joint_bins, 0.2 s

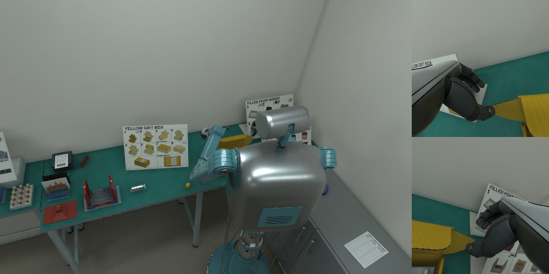R joints 42 16 -47 96 9 -76 64, 557 -66 260, 19 22 -96, 97 -18 15, 44, tips 15 17 125, 21 76 125, 4 76 125. L joints 24 17 -22 106 -5 -91 67, 518 232 229, 19 -16 -97, -75 -66 -3, 44, tips 15 -17 124, 21 -76 125, 4 -76 126. Torso joints 506. Base. Camera -797 455 1472, 73 -11 -68, -9 -99 6

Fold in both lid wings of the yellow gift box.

139 113 135 88 139 135 127 117 128 128 128 128 128 128 128 128 128 130 124 124 124 124 128 130 118 128 128 128 128 128 128 128 128 128 128 128 128 128
